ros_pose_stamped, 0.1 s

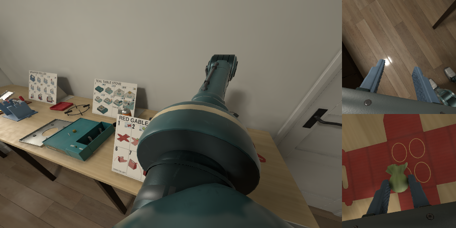R -143 -683 64, -43 11 -90, 30 95 -2, 33. L 461 250 119, 36 -17 -92, -71 -69 -15, 50. Base. Head -74 35. Camera 53 -85 587, 22 -78 -58, -96 -27 0
right_pose: {position: {x: -0.1428, y: -0.6831, z: 0.0643}, orientation: {x: -0.150, y: -0.962, z: -0.024, w: 0.226}}
right_gripper: {position: 0.0332}
left_pose: {position: {x: 0.4607, y: 0.2500, z: 0.1186}, orientation: {x: 0.896, y: -0.395, z: 0.203, w: 0.003}}
left_gripper: {position: 0.0502}
base: {forward: 0.0000, left: 0.0000, turn_left: 0.000}
head: {pan: -1.299, tilt: 0.619}

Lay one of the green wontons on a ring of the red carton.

right_pose: {position: {x: -0.1428, y: -0.6806, z: 0.0568}, orientation: {x: -0.147, y: -0.963, z: -0.023, w: 0.226}}
right_gripper: {position: 0.0319}
left_pose: {position: {x: 0.4606, y: 0.2499, z: 0.1187}, orientation: {x: 0.896, y: -0.395, z: 0.203, w: 0.004}}
base: {forward: -0.0002, left: 0.0001, turn_left: 0.000}
